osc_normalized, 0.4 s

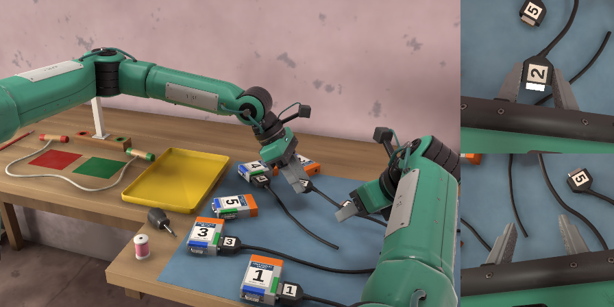R 750 32 86, -6 62 -78, 100 10 0, 57. L 734 196 62, 41 -40 -82, -70 -72 0, 39. Camera 270 -464 544, 35 81 -46, 92 -40 0

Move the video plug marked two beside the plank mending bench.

[0.000, 0.000, 0.000, 0.000, 0.000, 0.000, -0.03, -0.443, -0.237, -0.013, -0.010, 0.000, 0.047, 0.50]
